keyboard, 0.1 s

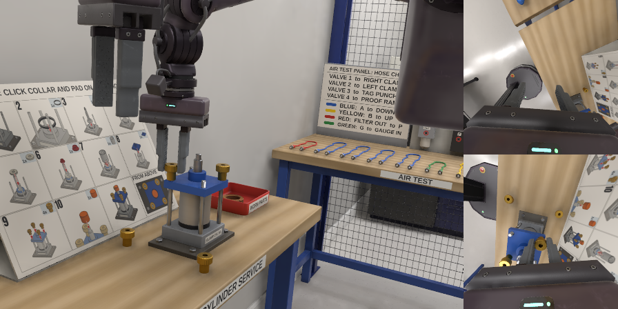R -88 214 854, 0 100 0, -99 0 16, 24. L -117 66 520, 0 100 0, -54 0 84, 62. Base. Camera 358, 2 21 98, 100 -8 0

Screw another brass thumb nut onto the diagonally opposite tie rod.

R> e12 x23
